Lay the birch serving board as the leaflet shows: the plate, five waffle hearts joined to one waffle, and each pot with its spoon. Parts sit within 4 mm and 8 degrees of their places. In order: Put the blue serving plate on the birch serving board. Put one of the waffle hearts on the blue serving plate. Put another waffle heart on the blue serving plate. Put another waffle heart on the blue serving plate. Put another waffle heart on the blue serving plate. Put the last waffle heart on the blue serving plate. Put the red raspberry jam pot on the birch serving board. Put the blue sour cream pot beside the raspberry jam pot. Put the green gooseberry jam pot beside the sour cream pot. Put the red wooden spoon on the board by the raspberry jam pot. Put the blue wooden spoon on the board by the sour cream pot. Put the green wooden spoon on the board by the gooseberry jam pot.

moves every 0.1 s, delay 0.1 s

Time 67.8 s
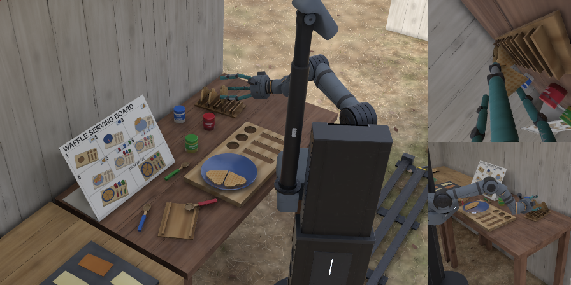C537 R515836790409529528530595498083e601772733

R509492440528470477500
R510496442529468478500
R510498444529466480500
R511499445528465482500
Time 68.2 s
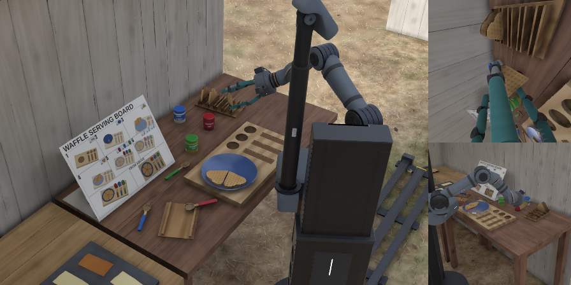C537 R520833765414551506546571553083e604756723

R510501446528465484500
R510502448528464486500
R510503449527462487500
R510503451526461488500
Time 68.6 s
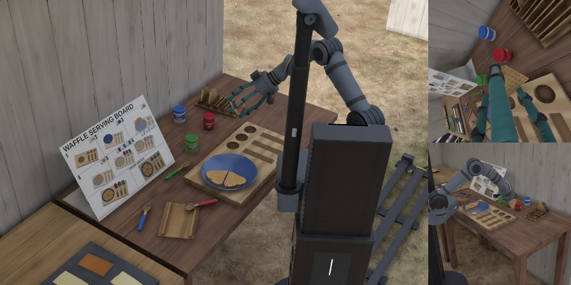C537 R524834743429569490518532593083e603746712

R509504452525461489500
R509505453524460490500
R510506454523459491500
R509507456522458492500
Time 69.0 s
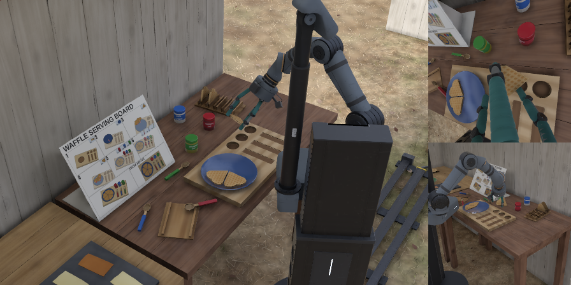C537 R528835723448583483464497593083e600739702

R509507457521457493500
R509508458520457493500
R509509459519457494500
R508509461517456495500
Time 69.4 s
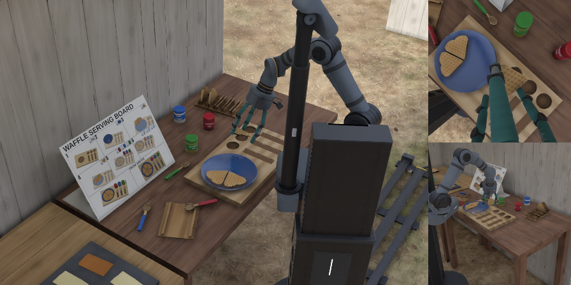C537 R532838706467593483416479550083e596734693

R508510462516455495500
R508512463514456495500
R507513465513456495500
R507515467512458495500
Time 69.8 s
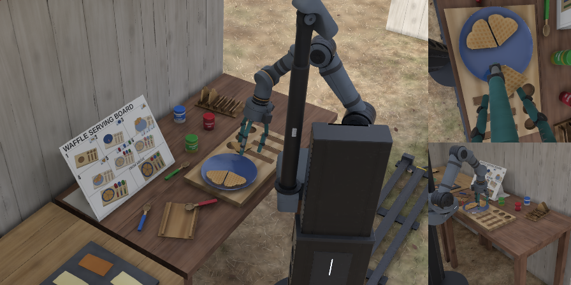C537 R535843690483598489403481483083e590733685

R506516471510462495500
R505513477507471496500
R503509485504480497500
R502505492502489498500
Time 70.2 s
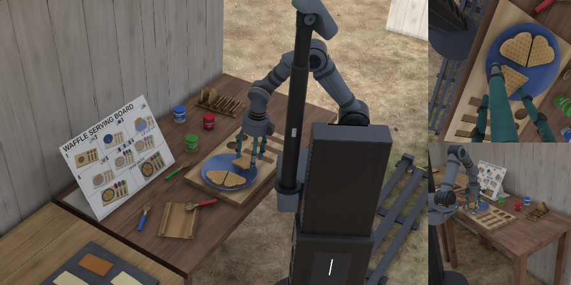C537 R537849680493600495420491440083e584733679

hold
hold
hold
R498506499501501500500
R496512498502501500500
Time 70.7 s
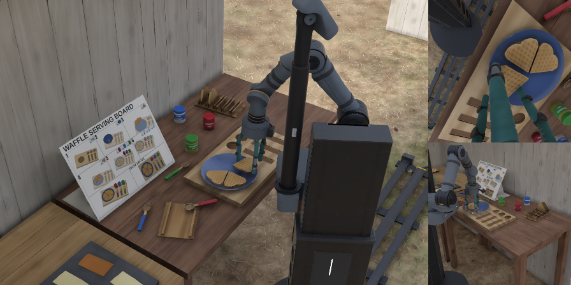C537 R538849679494600495422492437083e583734678

R497513498502500499500
R498510499
R500506500
R500501500500500501511
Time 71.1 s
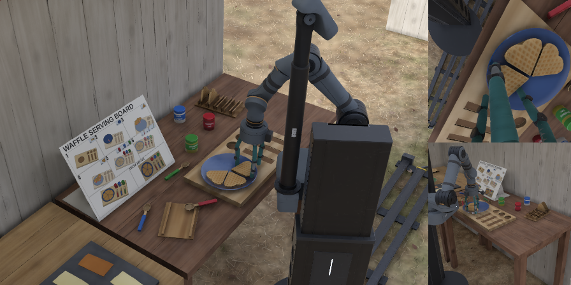C537 R536855679495600498422494437083e579736678

hold
hold
hold
hold
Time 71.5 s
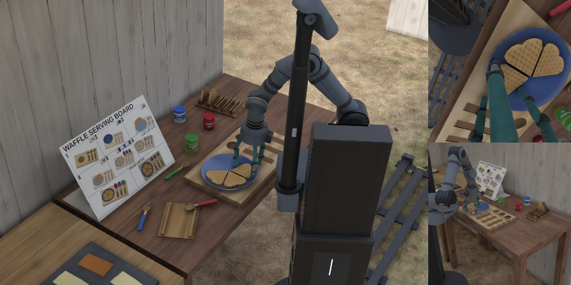C537 R536854679494600498422494437094e580736678

hold
R500489500500501500500
R500479503499504500512
R498479513495517501500
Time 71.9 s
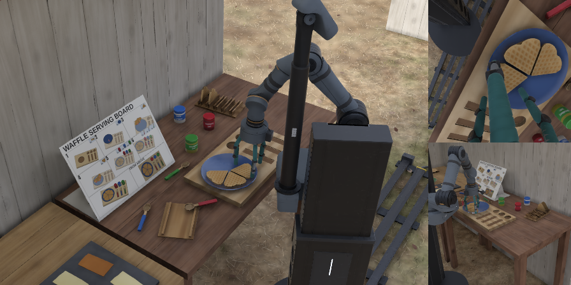C537 R536850679494600497421493440096e582734678

R495485524491531502500
R493489533488541502500
R492490536486545502500
R492492537484546502500
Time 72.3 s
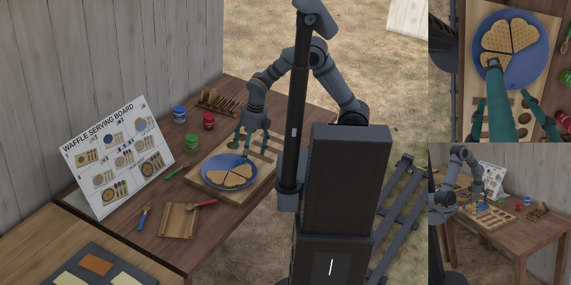C537 R534844692486598486401485492106e587734687

R492494538483545502500e511510527
R492495540483545503500e512513527
R492495540482544503500
R491495541481543504500
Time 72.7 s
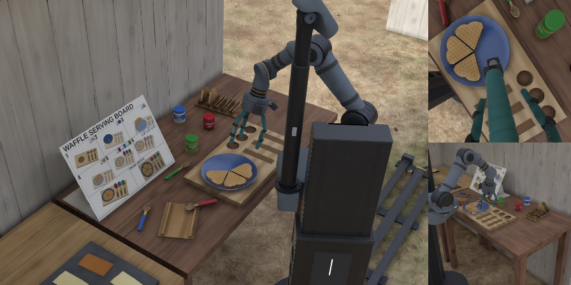C537 R531842708470592475420490559106e591739699

R490496543479543504500
R490496543478543505500
R490497544477542506500
R490497546476541507500
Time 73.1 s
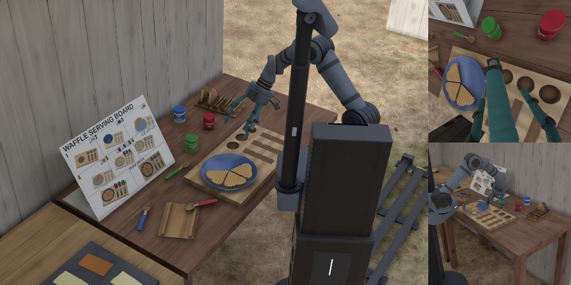C537 R526840727447580473472514595106e596745712

R490497548474540508500
R490498549473539509500
R490499550473538510500
R489499551472538511500
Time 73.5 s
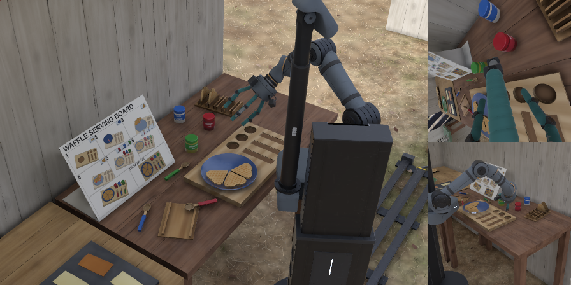C537 R522839748425563481522551583106e601755723

R489500553471537513500
R489501555471536514500
R489502557471535515500
R488503558471535518500
